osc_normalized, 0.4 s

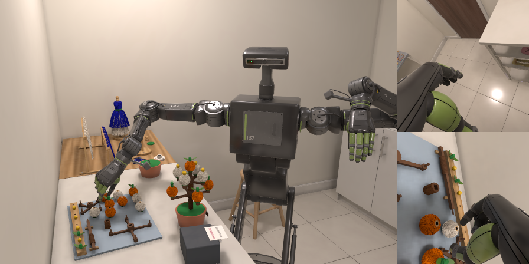R 442 -559 91, 0 -40 -92, 99 -10 5, 21, tips 15 21 124, 15 72 125, 7 43 69, -10 40 62, -22 40 55. L 315 325 330, 0 0 -100, -100 0 0, 96, tips 15 12 123, 21 -106 124, 4 -106 125, -13 -107 122, -28 -104 102. Base. Camera 1459 177 721, -91 -31 -29, -32 95 -1

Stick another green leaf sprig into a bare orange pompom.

[0.567, 0.026, 0.008, 0.047, -0.038, 0.129, 0.59, 0.000, 0.000, 0.000, 0.000, 0.000, 0.000, -0.006, -0.003, 0.026, 0.000, 0.009, 0.022, 0.001, -0.004, 0.008, 0.008, -0.002, -0.002, 0.000, 0.000, 0.000, -1.00, 0.000, 0.000, 0.000, 0.000, 0.000, 0.000, 0.000, 0.000, 0.000, 0.000, 0.000, 0.000, 0.000, 0.000, 0.000, 0.000, 0.000, 0.000]
